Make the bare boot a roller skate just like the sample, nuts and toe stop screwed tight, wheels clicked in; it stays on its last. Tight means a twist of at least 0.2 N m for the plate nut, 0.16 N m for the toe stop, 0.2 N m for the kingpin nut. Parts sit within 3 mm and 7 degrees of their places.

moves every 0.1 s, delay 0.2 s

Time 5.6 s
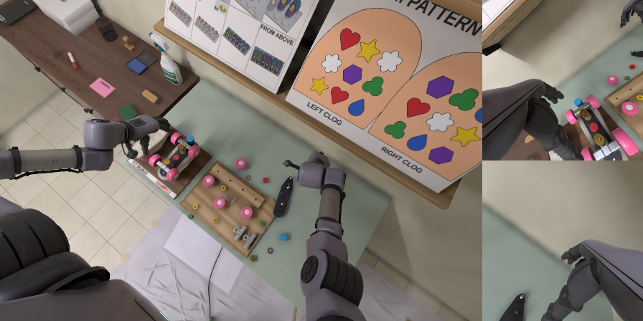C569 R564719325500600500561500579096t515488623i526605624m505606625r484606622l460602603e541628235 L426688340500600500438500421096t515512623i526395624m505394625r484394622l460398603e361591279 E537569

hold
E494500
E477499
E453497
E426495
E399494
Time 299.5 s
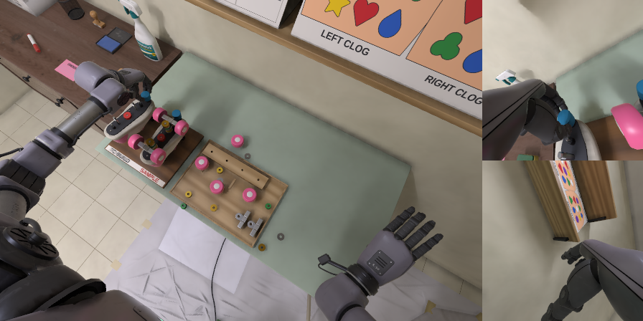C570 R591643259582544536518420557096t515488623i526605624m505606625r484606622l460602603e512647152 L413678380499600500455500411023t515469624i523430625m505433625r488457556l472460551e379616283 E533569

L500499500500503499500
L500499501t502488496i500505498m500505498
Lt502490497i500504499m500504499
Lt501491498i500503499m500503499
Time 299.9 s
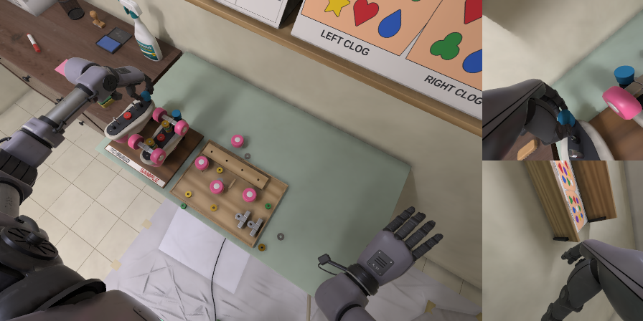C570 R591643259582544536518420557096t515488623i526605624m505606625r484606622l460602603e512647152 L413678380500600500440500420023t515469624i523430625m505433625r488457556l472460551e379614284 E533569

Lt500496499i500502500m500501500
L502499501500498500500t499500500i500500501m500500499
L502499501500488500500m500499500
L502499502500475500500t500500499i500499500
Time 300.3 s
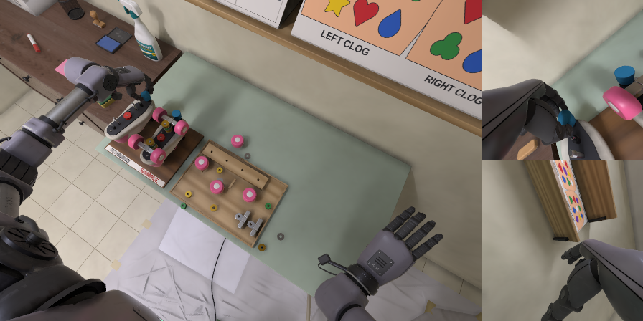C570 R591643259582544536518420557096t515488623i526605624m505606625r484606622l460602603e512647152 L413678381500600500441500419025t515470624i523429625m505432625r488457556l472460551e379614284 E533569

L502498501500465500500t500499499i500498499m500498500
L502497501500459500500t501500499i500497499m500497500
L501498502500455500500t501501500i500497500m500497500
L501499502501453500500i500499500m500499500
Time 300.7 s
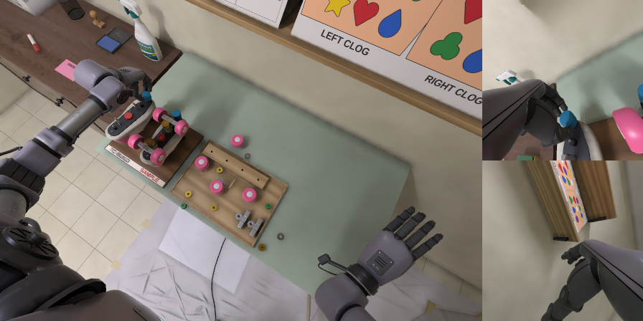C570 R591643259582544536518420557096t515488623i526605624m505606625r484606622l460602603e512647152 L413677381500600499486499401030t514473624i523427625m505430625r488457556l472460551e382621280 E533569

L501499501501451501500
L500500501500450501500t502498500i500502500
L500500501500451501500i500502500
L500500501500451501500
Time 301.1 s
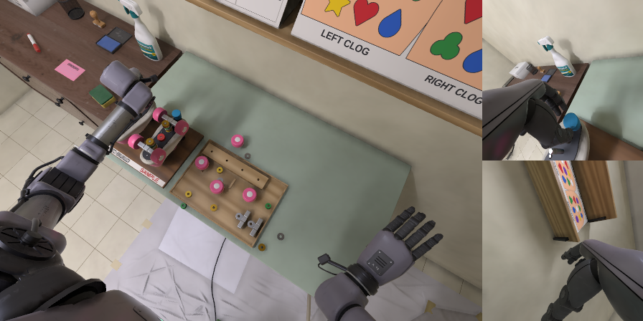C570 R591643259582544536518420557096t515488623i526605624m505606625r484606622l460602603e512647152 L413676381501600500554500416033t514475624i523427625m505429625r488457556l472460551e400633282 E533569

L500502500499450501500
L500503500499451501500t502498499
L500504499499451501500
L500504499499452501500t501500500r500500501
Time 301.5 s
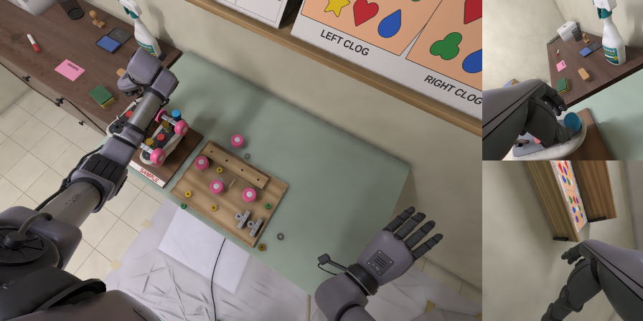C570 R591643259582544536518420557096t515488623i526605624m505606625r484606622l460602603e512647152 L413677382501600501597499475030t515474624i523428625m505429625r488457556l472460551e422633294 E533569

L500502498499465501500t499504500r500501503l500501503
L500500499499486501500m500499500r500501505l500501504
Lt499504500r500501505l500501504
Lr500501505l500501505
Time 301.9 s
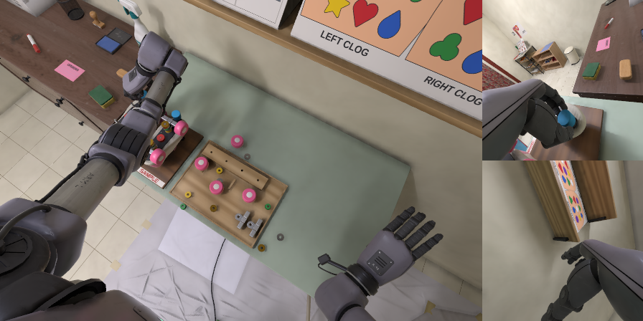C569 R590642260582544537518420557096t515488623i526605624m505606625r484606622l460602603e512646153 L411676381500600500597500524032t515476624i523428625m505429625r488458558l473461553e432622305 E533569

L501500500r500501505l500501504
Lr500501504l500501504
hold
hold
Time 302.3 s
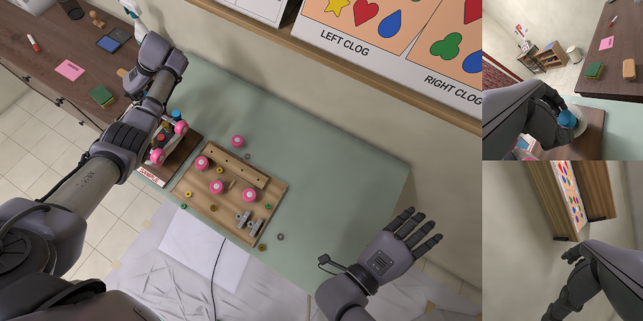C570 R591643259582544536518420557096t515488623i526605624m505606625r484606622l460602603e512647152 L413678381500600500597500523035t515478624i523428625m505428625r489460565l473462558e434623305 E533569

hold
Lt500499500i500502500m500501500
Lt500497500i500504500m500504500
hold
Lt500497500i500504500m500504500
Li500504500m500504500
Lt500498500i500502500m500504500
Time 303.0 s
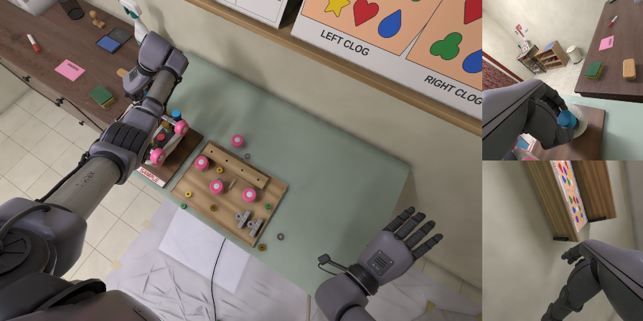C570 R591643259582544536518420557096t515488623i526605624m505606625r484606622l460602603e512647152 L413678381500600500597500523029t515475624i522431625m505432625r489460566l473462559e434623305 E533569

L501500500500506500500t500502501i500499500m500504501
L501500501500524500500m500504501
L500501501500541499500t500498500i500503500m500501500
L500501500501547500500t501490498i499506499m500503498r500500498l500500498
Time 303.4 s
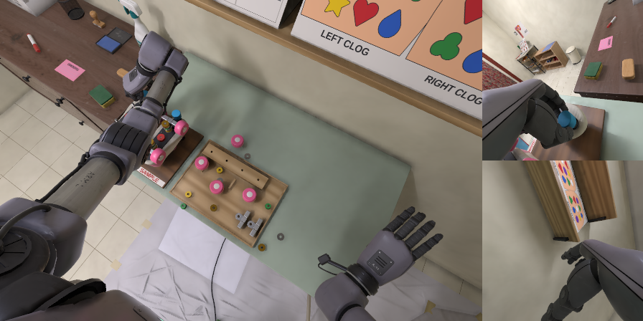C570 R591643259582544536518420557096t515488623i526605624m505606625r484606622l460602603e512647152 L413678381500600500599500514027t515475624i522431625m505435626r489460566l473462559e431628301 E533569

L500500500501549500500t501484496i499509498m500505497r500500497
L501499501500550500500t501485496m500506497l500500497
L501499501500550499500t501487496r500500497
L501499501501549499500t501486496i499508498m500507497r500500497l500500498
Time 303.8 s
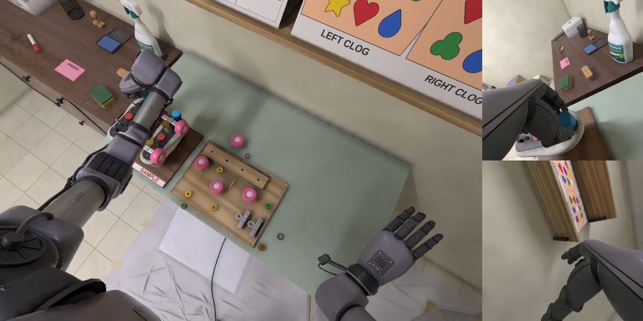C570 R591643259582544536518420557096t515488623i526605624m505606625r484606622l460602603e512647152 L413678381500600500584500446023t515473624i522434625m505437625r489460563l473462558e412636286 E533569

L501499501501548499500l500500498
L501499501500549499500r500499497l500500498
L500498501500549499500l500500498
L499498501501546498500
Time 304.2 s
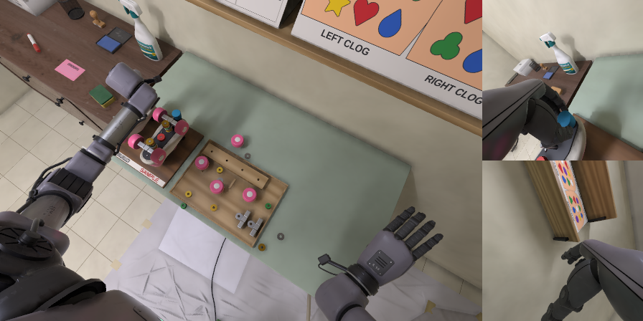C570 R591643259582544536518420557096t515488623i526605624m505606625r484606622l460602603e512647152 L414678381499600500525500403022t515473624i522434625m505437625r489460560l473462555e390629279 E533569

L499498501501543498500r500499498l500499498
L499499501500538499500
L499499501500530499500
L499498501500516499500r500499499l500499499
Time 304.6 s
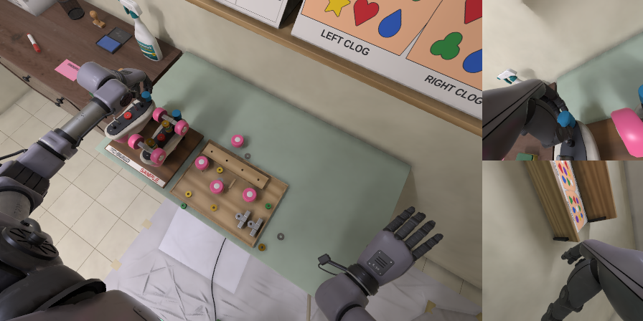C570 R591643259582544536518420557096t515488623i526605624m505606625r484606622l460602603e512647152 L414678381499600500458500409022t515472624i522434625m505437625r488458557l473462553e380617282 E533569

L499498501500505499500
hold
L499500501
hold
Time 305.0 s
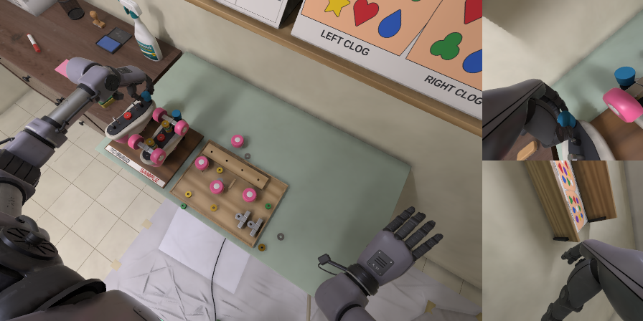C570 R591643259582544536518420557096t515488623i526605624m505606625r484606622l460602603e512647152 L414678381500600501439500420022t515472624i522434625m505437625r488457556l472461552e379615284 E533569

Lt500491498i500506499m500504499l500499499
L501499500500498500500t500498500i500501500m500501500l500499500
L501499500500494500500t500501500i500499500m500499500l500501500
L502499500500482500500l500501501
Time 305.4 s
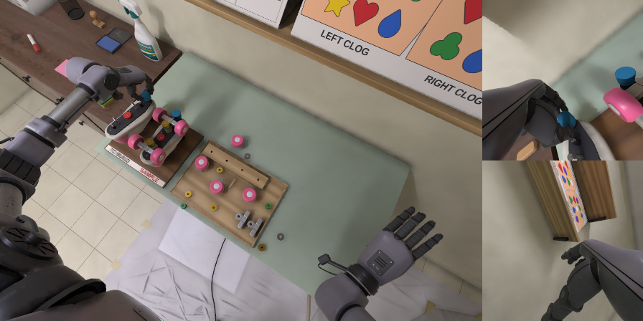C570 R591643259582544536518420557096t515488623i526605624m505606625r484606622l460602603e512647152 L414678381500600500440500420023t515473624i522434626m505436625r488457556l472460551e379615284 E533569

L502498500500469500500t500501500i500499500
L501497499500461500500i500499500m500499500
L501497500500458500500t501503500i500496500m500496500
L500498502500454500500m500496500
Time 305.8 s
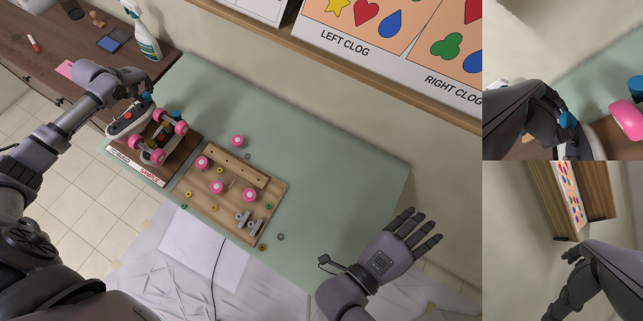C570 R591643258582544536518420557096t515488623i526605624m505606625r484606622l460602603e512647152 L414677381500600500470500405027t515475624i522432626m505436625r488457556l472461552e381620280 E533569

L500499502500452500500t501503499
L500500501500452501500
L500500500500450501500t499500500m500497500r500502504l500501503
L500500500499451501500t500499501r500501505l500501504
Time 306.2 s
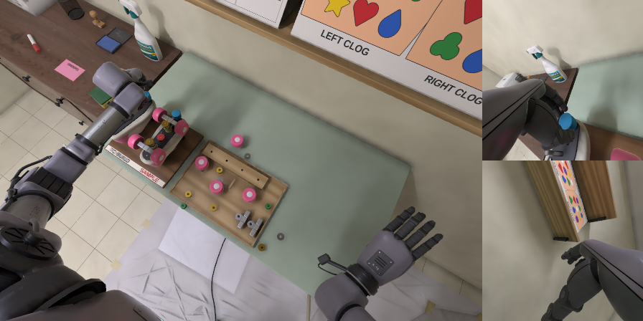C570 R591643259582544536518420557096t515488623i526605624m505606625r484606622l460602603e512647152 L414676381501600500538500408034t515479624i523429626m505432625r488457556l472461552e398633281 E533569

L500501500499452501500r500501505l500501505
L500502500499451501500m500499500r500501505
L500503500499451501500
L500503500499450501500l500500501
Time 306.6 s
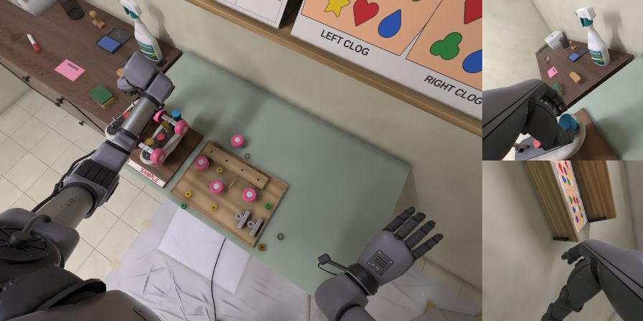C570 R591643259582544536518420557096t515488623i526605624m505606625r484606622l460602603e512647152 L414676381502600501590499457035t515478624i523428626m505429625r488459561l473462557e420634292 E533569

L500502499499458501500
L500501499499476501500l500500501
Lr500500501
Ll500500501
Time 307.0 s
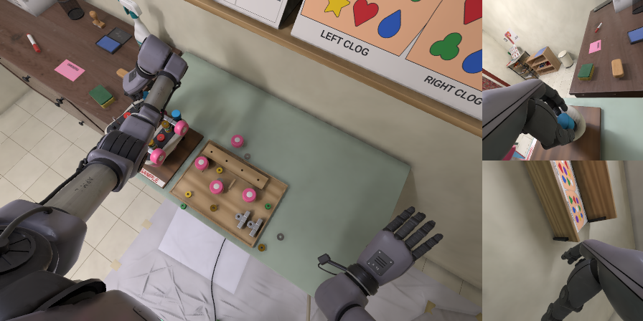C570 R591643259582544536518420557096t515488623i526605624m505606625r484606622l460602603e512647152 L414678381501600501598499522035t515478625i523428626m505429625r489460564l473462558e434624305 E533569

Lr500500501
Li500503500m500502500r500500501l500500501
Li499506500m500505500
hold
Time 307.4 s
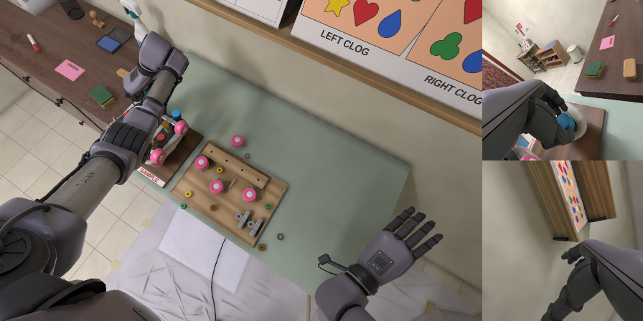C570 R591643259582544536518420557096t515488623i526605624m505606625r484606622l460602603e512647152 L413678381500600500597500524034t515478625i523429626m505429625r489460565l473462559e434623305 E533569

Li499506500m500505500
Li499506500m500505500
Li499506500m500505500
Li499507500m500505500
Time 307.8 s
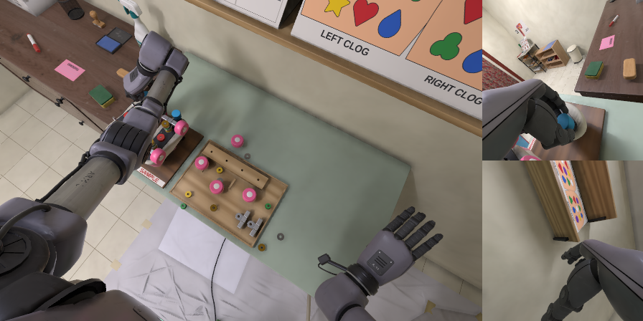C570 R591643259582544536518420557096t515488623i526605624m505606625r484606622l460602603e512647152 L413678381500600500597500524027t515478625i522437626m505435625r489460566l473462559e434623305 E533569

Lt500497500i500502500m500501500
Lt500490498i500504498m500502499r500500499l500500499
Lt501483496i500506497m500504497r500500497l500500497
L500500500500506500500t501480495i499509496m500507496
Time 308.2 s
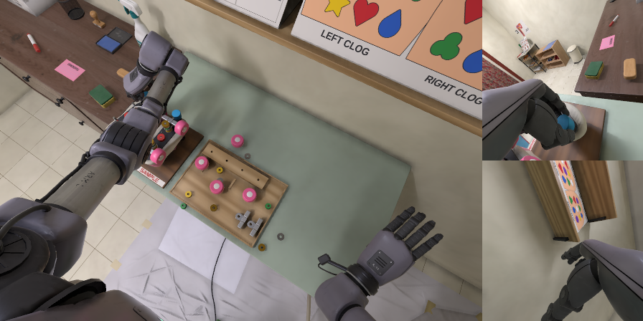C570 R591643259582544536518420557096t515488623i526605624m505606625r484606622l460602603e512647152 L413678381500600500597500524024t515478625i522440626m505438625r489460566l473462559e434623305 E533569

L500500500500524500500t501482496r500500497
L500500500500541500500i499510497m500509497r500500497l500500498
L500500499500548500500l500500498
L499499500500550500500r500500497l500500498
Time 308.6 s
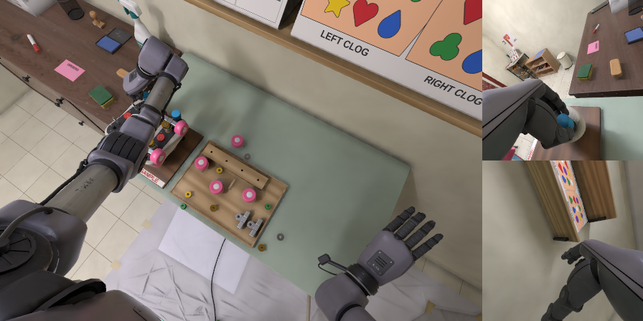C569 R590642260582544537518420557096t515488623i526605624m505606625r484606622l460602603e512646152 L412676381500600500600500491022t515476624i522440625m505438625r489460562l473462556e426630297 E533569

L499499500500551500500t501482495l500499498
L500499500501549500500r500499497l500499498
L500499500501549499500
L500499500500550499500r500499498l500499498
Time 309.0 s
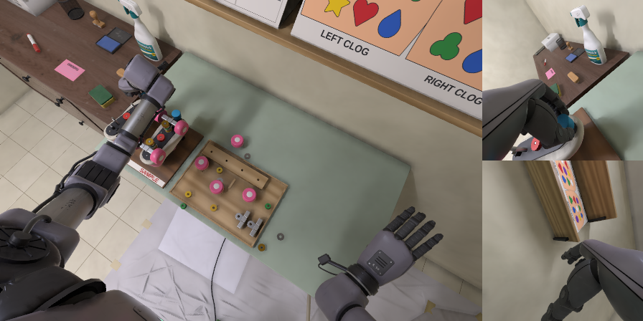C570 R591643259582544536518420557096t515488623i526605624m505606625r484606622l460602603e512647152 L414678381499600499567500426022t516476624i522440626m505438625r488459559l473461553e407636284 E533569

L499499500500549499500
L500499500500548499500
L499498500501546499500r500499499l500499499
L498498500501543499500
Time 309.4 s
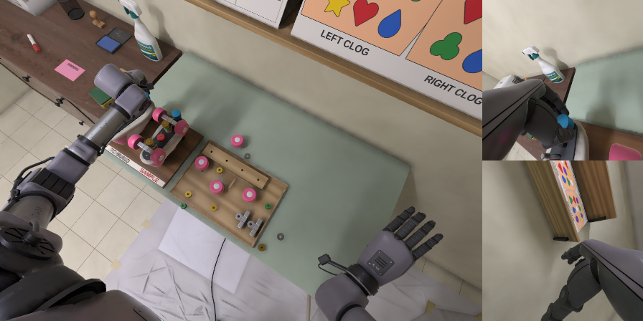C570 R591643259582544536518420557096t515488623i526605624m505606625r484606622l460602603e512647152 L414678381499600499498499400022t516476624i522440626m505438625r488458557l472460552e386626279 E533569

L498498500500539499500
L499498501500531499500
L499498501500517499500
hold
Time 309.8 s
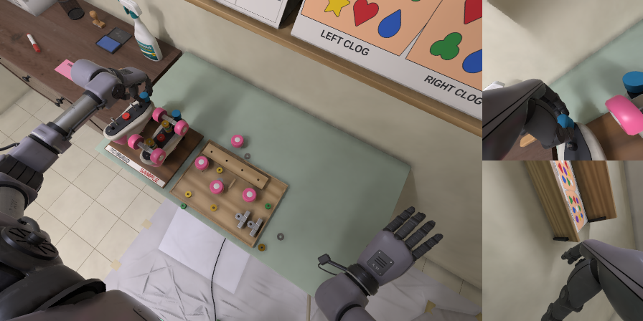C570 R591643259582544536518420557096t515488623i526605624m505606625r484606622l460602603e512647152 L414678380499600500443500418022t516476624i522440626m505438625r488457556l472460551e380616284 E533569

hold
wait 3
L500498501
hold
hold
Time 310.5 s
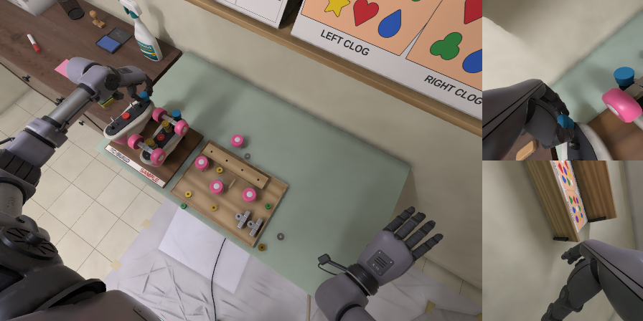C570 R591643259582544536518420557096t515488623i526605624m505606625r484606622l460602603e512647152 L414678381500600500440500420022t516476624i522440625m505438625r488457556l472460551e380615285 E533569

L499499501500499500500t500484496i499508497m500508497
L498499501500496500500t500493499i500504499m500503499
L497498500500485500500t500501500i500499500m500499500
L498497499500472500500
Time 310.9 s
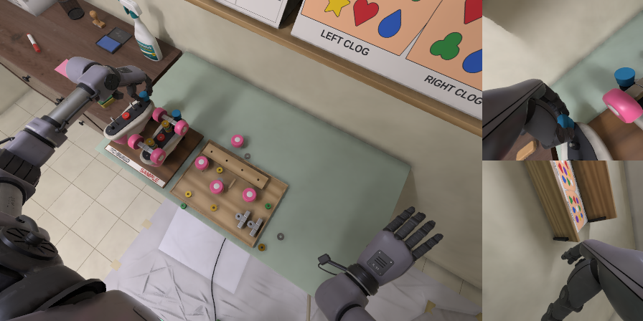C570 R591643259582544536518420557096t515488623i526605624m505606625r484606622l460602603e512647152 L414678381500600500441500419022t515476624i522441625m505438625r488457556l472460551e379615284 E533569

L499498499500463500500i500499500
L499498500500459500500t501501500i500499500m500500499
L499498500500455501500t500502500i500498500m500500499
L499498500500452501500t500505500i501494500m500495499r500501502l500501501
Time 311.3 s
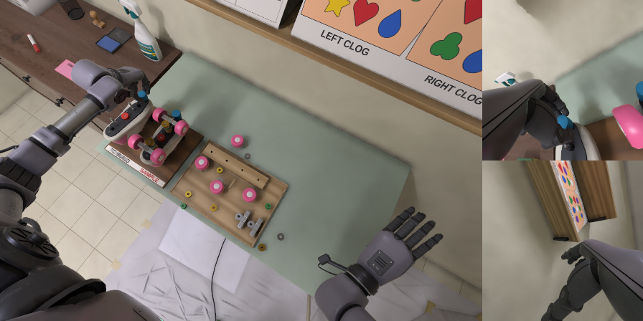C570 R591643259582544536518420557096t515488623i526605624m505606625r484606622l460602603e512647152 L413677381501600500482500402025t515477624i522439626m505435626r488457556l472460551e382621280 E533569

L499500500500450501500i501490500m500492500r500501505l500501504
L499501500499450501500t500502500r500501505l500501504
L500501500499451501500t500499500m500497500r500501506l500501505
L501501500499451501500t499497500r500501505l500501504
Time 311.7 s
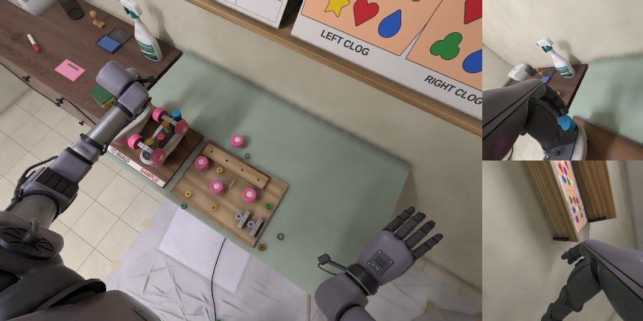C570 R591643259582544536518420557096t515488623i526605624m505606625r484606622l460602603e512647152 L412676381501600500552500415037t516481624i522431626m505429625r488459559l472461553e401633282 E533569

L501502500499451501500m500501500r500501504l500501504
L500503500499450501500
L500504500499451501500t500499500r500500501l500501501
L500504499499454501500r500500501
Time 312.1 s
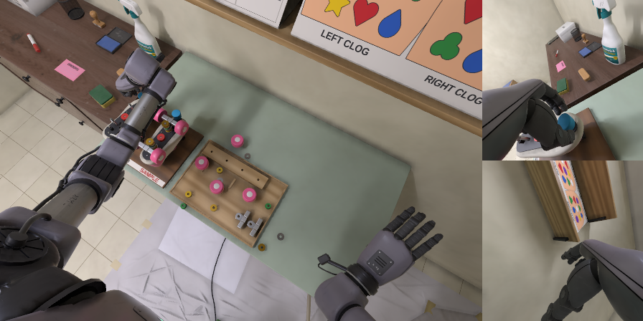C570 R591643259582544536518420557096t515488623i526605624m505606625r484606622l460602603e512647152 L412676381501600501596499473036t515479624i523428626m505428625r489460565l473462559e423632295 E533569

L501502498499471501500
hold
L500501498499499500500
hold
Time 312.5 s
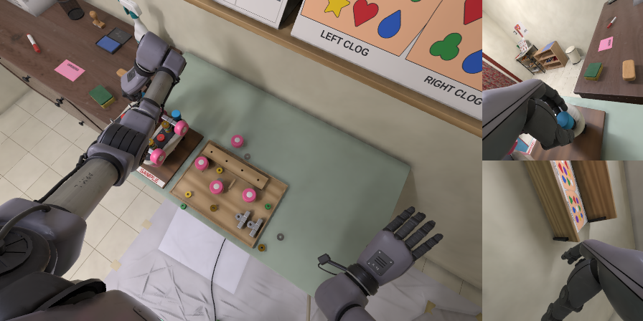C569 R590642260582544537518420557096t515488623i526605624m505606625r484606622l460602603e512646153 L410676381500600501596500526036t515478624i523428626m505428625r489460566l473462559e432622305 E533569

Lt500498500i500503500m500502500
L500500501t500495500i499506500m500505500
Li499506500
Lt500495500m500505500
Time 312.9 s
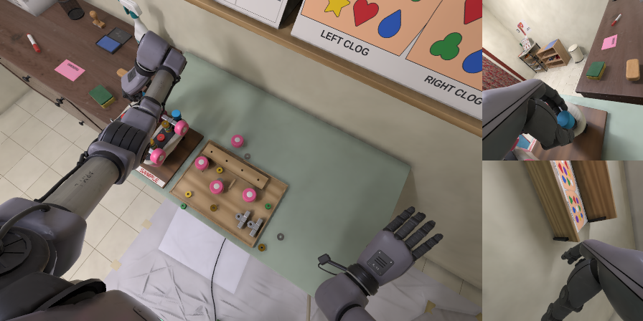C570 R591643259582544536518420557096t515488623i526605624m505606625r484606622l460602603e512647152 L412678381500600500597500525033t515477624i523430626m505429625r489460566l473463559e433623306 E533569

Lt500496500i500501499m500499500
Lt500496500
Lt500498499i500505499m500503499
Lt501493498i499509499m500508498r500500498l500500499
Lt501490497i499510498m500509497r500500497l500500497
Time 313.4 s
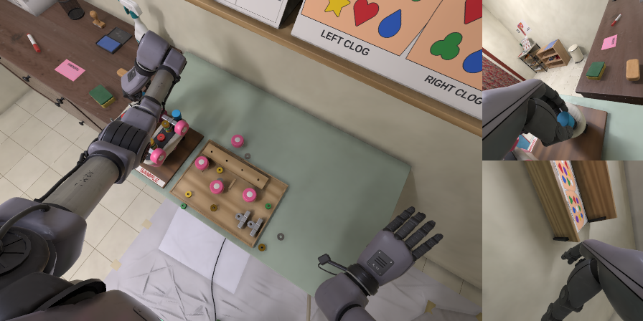C570 R591643259582544536518420557096t515488623i526605624m505606625r484606622l460602603e512647152 L412678381500600500597500525025t515472624i522432626m505431625r489460566l473463559e434623306 E533569

Lt501489497m500507498
Lt501487497r500500497
Lr500500497l500500498
Ll500500498
Lm500507498r500500497l500500498
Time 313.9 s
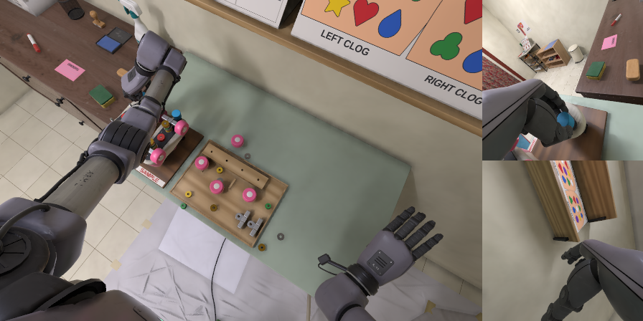C570 R591643259582544536518420557096t515488623i526605624m505606625r484606622l460602603e512647152 L412678381500600500597500525023t515472624i522434626m505433625r489460562l473463556e434623306 E533569

L501500501500503500500l500499498
L501500501500520500500
L501500501500539499500i499508498r500499498l500499498
L500500499500547500500t502487496r500499498l500499498
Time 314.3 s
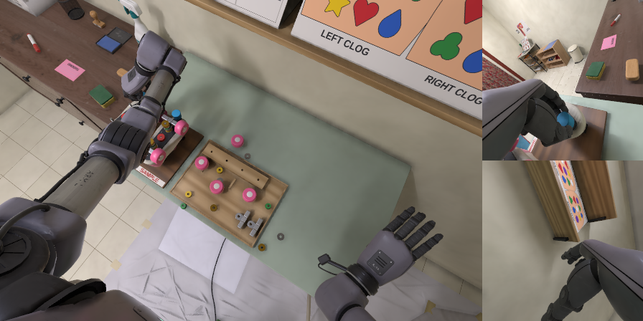C570 R591643259582544536518420557096t515488623i526605624m505606625r484606622l460602603e512647152 L412678381500600500598500519023t515472624i522434626m505433625r489460559l473462553e431626302 E533569

L500500500500549500500t502485495i499509497m500507497
L500500500500550500500t501483495m500507497r500499499l500499499
L500499500501550499500r500499499l500499499
L500499500501550499500r500499499
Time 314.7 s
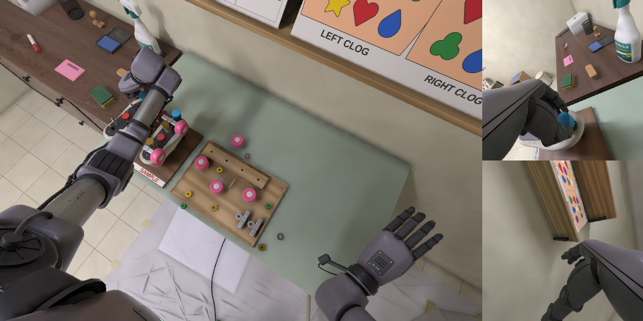C570 R591643259582544536518420557096t515488623i526605624m505606625r484606622l460602603e512647152 L412678381500600499587500452023t515472624i522435625m505434625r488459557l472461551e413635287 E533569

L500499500501550499500
L500499500500549499500
L500499500500549499500
L500499501500548498500
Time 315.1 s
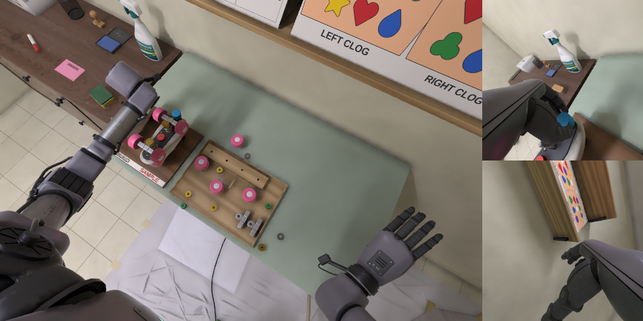C570 R591643259582544536518420557096t515488623i526605624m505606625r484606622l460602603e512647152 L412678381499600499531500405023t515472624i522435625m505434625r488458556l472460550e390629279 E533569

L500499501501544498500
L500498501501539499500
L499498501500532499500
L500498501500521499500
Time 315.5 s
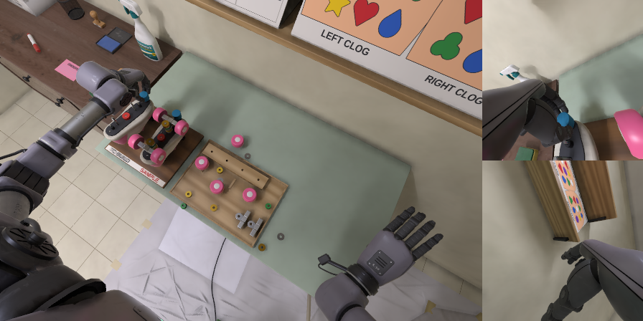C570 R591643259582544536518420557096t515488623i526605624m505606625r484606622l460602603e512647152 L413678381499600500463499407023t515472624i522435625m505434625r488458556l472460550e379617282 E533569

hold
L500499501500501499500
hold
hold
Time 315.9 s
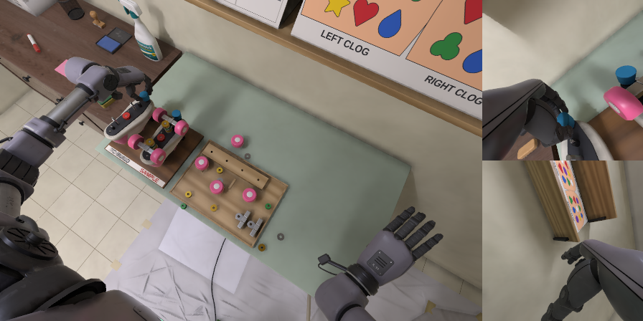C570 R591643258582544536518420557096t515488623i526605624m505606625r484606622l460602603e512647152 L413678381500600500441500420023t515472624i522435625m505434625r488458556l472460550e379614284 E533569

L500499501500499500500t501487497i500506499m500505499
L500499502500496500500t500496499i500502499m500502499
L500498502500484500500t500501500i500499500m500499500
L500498501500471500500
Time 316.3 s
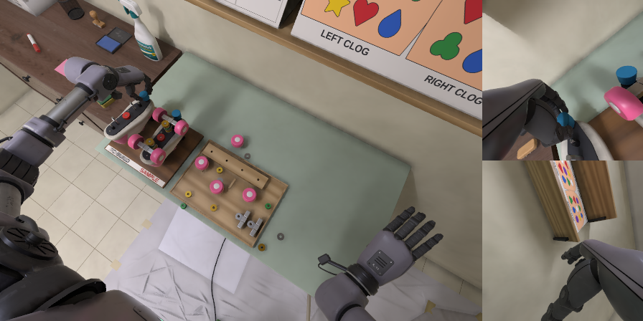C570 R591643259582544536518420557096t515488623i526605624m505606625r484606622l460602603e512647152 L412678381500600500442500419023t515472624i522435625m505434625r488458556l472460550e379615284 E533569

L501497500500462500500t501500500i500499500m500499500
L500497500500457500500t501500500i500499500
L500498501500454501500t500503500i500497500m500498499
L500499501500452501500t500504500i500496500m500497499
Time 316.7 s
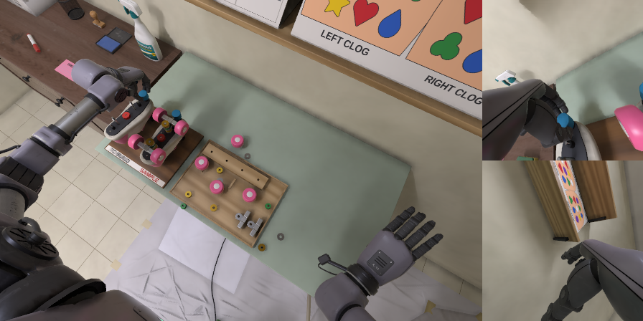C570 R591643259582544536518420557096t515488623i526605624m505606625r484606622l460602603e512647152 L413677381501600499484499401027t515474624i522433625m505431626r488458556l472460550e383622280 E533569

L500500500500451501500
L499500500500450501500m500499500r500501503l500501503
L500500500499450501500t500501500i500499500r500502506l501502505
L500501500499450501500i500499500r500502507l501502507
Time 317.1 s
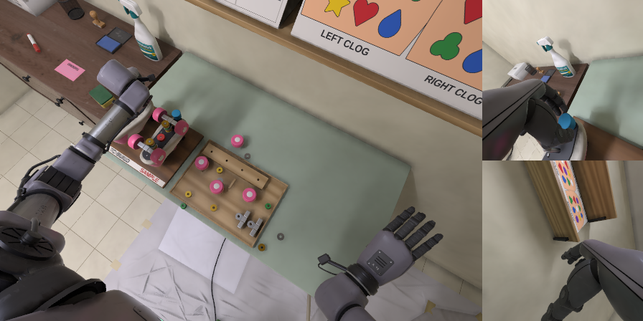C570 R591643259582544536518420557096t515488623i526605624m505606625r484606622l460602603e512647152 L412676382501600500553499415034t515477624i523429625m505428625r488458556l472460551e402633283 E533569

L500502500499451501500r500501506
L500504499499450501500r500500504l500500504
L500504499499450501500l500500502
L500504499499455501500
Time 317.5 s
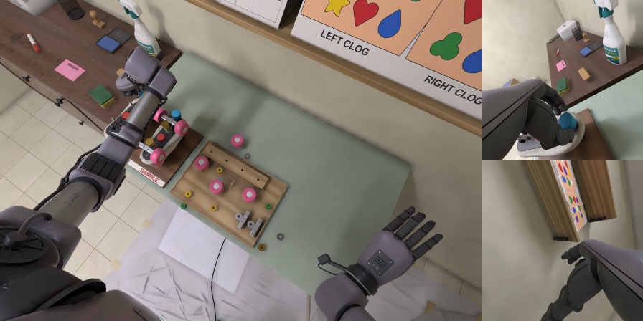C570 R591643259582544536518420557096t515488623i526605624m505606625r484606622l460602603e512647152 L412677382502600500597498475035t515478624i523428625m505428625r489460564l473462558e424631296 E533569

L500502499498472501500r500500501
L501500498499489501500
L500500498
hold
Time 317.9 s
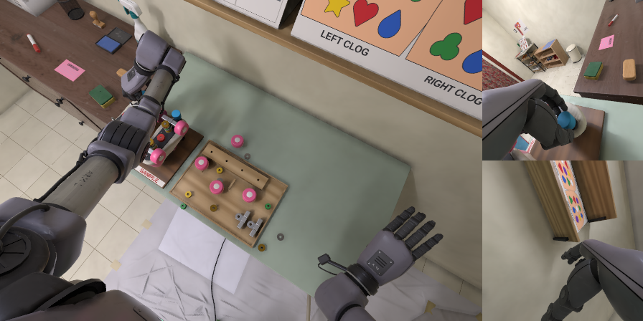C569 R591643259582544536518420557096t515488623i526605624m505606625r484606622l460602603e512647152 L412678382501600500596499527035t515478624i523428625m505428625r489460566l473462559e434622307 E533569

Lt500498500i500501500m500501500
Lt500495500i500504500m500504500
L499501499i500504500
Lt500496500i500505500m500504500
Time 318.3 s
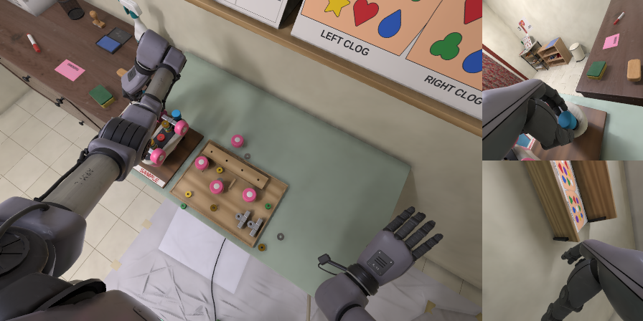C570 R591643259582544536518420557096t515488623i526605624m505606625r484606622l460602603e512647152 L412678382501600500596499528033t515477624i523429625m505429625r489460566l473462559e434622307 E533569

L499500500t500501500i500505500m500504500
Li500502500m500504501
Li500499500m500504501
Lm500505500
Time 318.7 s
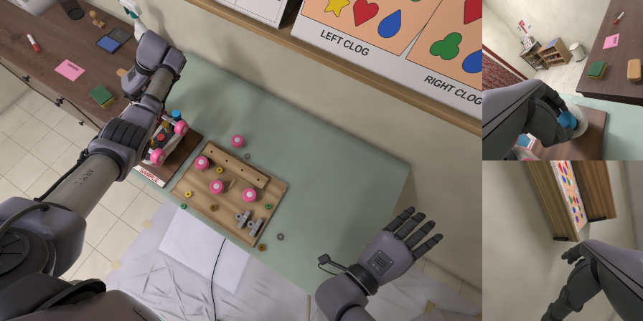C570 R591643259582544536518420557096t515488623i526605624m505606625r484606622l460602603e512647152 L411678381501600500596500528027t515475625i522434626m505434625r489460566l473462559e434622307 E533569

L500500500500504500500m500506500
L500500501500521500500t500498500i500501500m500501499
L501500501500539501500t501493499i500504499m500503498r500500499l500500499
L501501500500547501500t501491498i500505499m500504497r500500497l500500497
